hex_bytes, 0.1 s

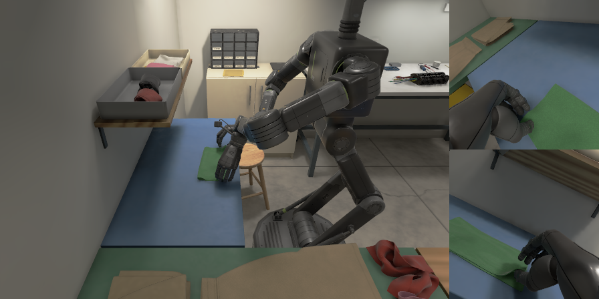R -7 709 1116, -52 80 -28, -84 -55 -1, 17, tips 15 31 125, 21 63 125, 4 63 125, -13 63 121, -28 66 109. L -17 711 898, -21 97 13, 36 -5 93, 17, tips 15 -31 124, 21 -63 125, 4 -63 125, -13 -64 121, -28 -66 109. Base. Camera 1538, 0 55 84, 100 0 0

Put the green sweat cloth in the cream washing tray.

8107CB7CB800800800CAB80080080080080080080080080080080080080080080080E7F77CF800800800C89800800800800800800800800800800800800800800800800800800
